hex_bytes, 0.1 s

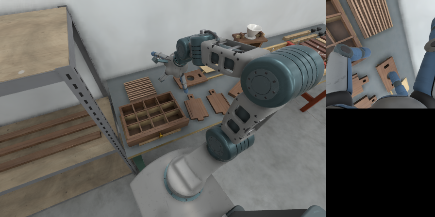R 31 496 578, -23 85 48, 71 -20 68, 67, tips 0 -43 157, 124 0 138, 0 43 157, -124 0 138. Base. Head -30 54. Camera 1548, 0 81 59, 100 0 0

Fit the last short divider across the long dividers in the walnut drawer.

7F880980A800800800954800800800800800800800800800800800800800800800800800
